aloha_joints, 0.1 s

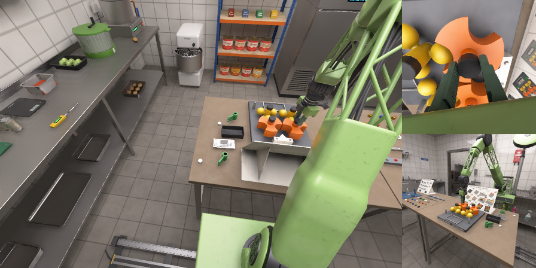R joints 20 38 116 -1 26 59, 720 -239 113, 0 0 -100, -98 -20 0, 35. Torso joints 715. Base. Camera 16 205 772, 64 9 -77, 13 -99 0
[0.345, 0.664, 2.033, -0.013, 0.446, 1.032, 0.33, 0.715, 0.000, 0.000, 0.000]

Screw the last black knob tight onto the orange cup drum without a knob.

[0.344, 0.664, 2.033, -0.010, 0.448, 1.389, 0.25, 0.715, 0.000, 0.000, 0.000]
